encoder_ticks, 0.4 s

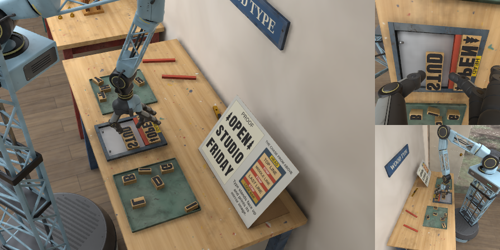R joints 58 67 13 132 27 -23 -43, 338 -266 938, 4 -2 -100, 80 -60 4, 54, tips 0 -40 176, 30 121 160, 0 38 178, -30 119 162. Torso joints 861. Base. Camera -603 -1003 2139, 64 31 -71, 49 -87 5
2711,2813,2191,3548,2359,1787,1564,54,0,-40,176,30,121,160,0,38,178,-30,119,162,861,0,0,2048

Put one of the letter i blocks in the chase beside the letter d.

2783,2786,2130,3491,2293,1889,1502,55,0,-41,176,30,124,157,0,38,178,-30,125,157,861,0,0,2048
